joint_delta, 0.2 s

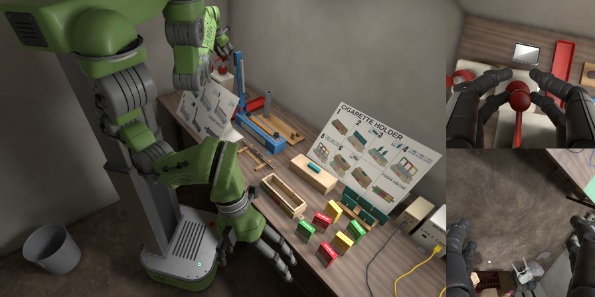R joints 30 -35 89 79 127 139 106, 438 -406 360, 37 -21 -90, 91 -12 40, 126, tips 18 -74 147, 18 74 147, -18 74 147, -18 -74 147. L joints 95 -7 74 54 151 124 -164, 91 715 305, 20 37 -91, 86 -51 -2, 21, tips 19 19 147, 18 -18 147, -18 -21 147, -18 20 146. Torso joints 824. Base. Camera 434 -630 898, -19 70 -69, 97 25 -1

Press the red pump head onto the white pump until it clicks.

R499499501500499501500500m500500500r500500500 L500499497501501497502499t500500500i500500500m500508498r500491498 B500500500
